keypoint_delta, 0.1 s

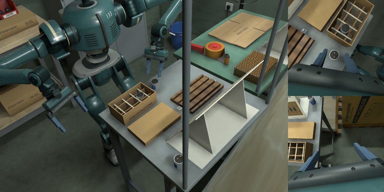R -356 708 649, 42 86 -28, -57 1 -82, 110. L -35 778 985, -21 89 -40, -88 0 47, 54. Base. Camera 890, -7 69 72, 99 11 0

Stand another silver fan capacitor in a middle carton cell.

R500501500 L503511502499500502497500499 B500500500
